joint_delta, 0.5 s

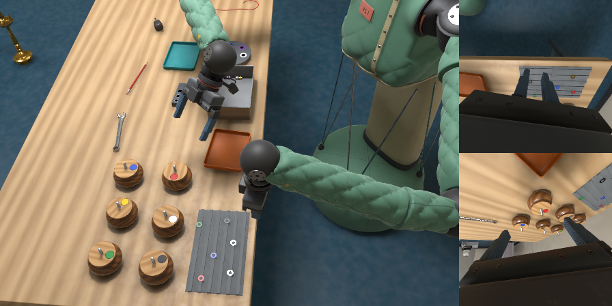R joints 101 31 -98 107 62 -72 75, 844 5 161, 60 9 -79, -14 99 0, 110. L joints 66 45 -50 96 76 -110 -9, 831 315 115, 1 -5 -100, 78 62 -2, 24. Torso joints 583. Camera 1167 835 1099, -29 -56 -77, -84 54 -7

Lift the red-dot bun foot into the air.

R465476477480373548540500 L611402339347503566336500
